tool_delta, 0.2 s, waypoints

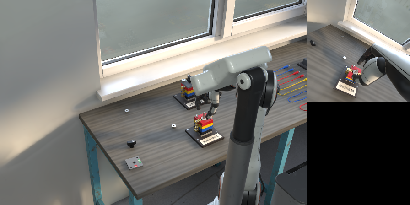R 214 1001 1323, -17 98 -7, -50 -2 87, 27, tips 22 32 177, 22 101 178, 9 61 105, -14 57 94, -31 56 84. Base. Camera 1128, 0 59 81, 100 0 0

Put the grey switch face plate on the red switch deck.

R531502480498501515501t500499500i500500500m500500500r499500500l500500500 B500500500
